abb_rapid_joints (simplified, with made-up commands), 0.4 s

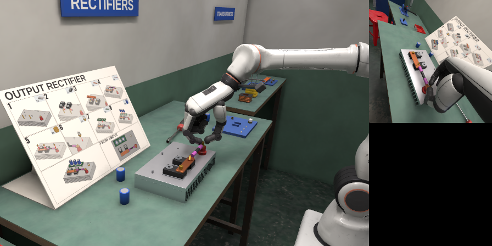R joints -7 -14 111 8 64 -64, 504 151 77, 1 -1 -100, 73 69 0, 0, tips 24 51 155, 26 79 157, 9 62 105, -14 57 94, -30 55 85. Torso joints 256. Base. Camera 155 950 476, 43 -83 -36, -87 -48 6
MoveAbsJ [-7.1,-14.2,111.1,8.4,63.8,-63.6], v10, fine, tool0;
g_MoveTo 0.0;
Set_thumb [24.4,50.9,154.7];
Set_index [26.5,78.7,156.7];
Set_middle [8.9,61.5,105.1];
Set_ring [-13.6,56.8,93.8];
Set_little [-30.2,55.0,84.8];
Set_torso [256.3];
Set_base [0.0,0.0,0.0];

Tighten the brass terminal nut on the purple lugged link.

MoveAbsJ [-11.8,-17.7,114.2,-2.2,56.4,-36.9], v150, fine, tool0;
Set_thumb [25.4,55.4,152.6];
Set_index [27.2,73.6,154.5];
Set_middle [8.9,61.5,101.0];
Set_ring [-13.6,56.8,89.9];
Set_little [-29.2,56.0,81.8];
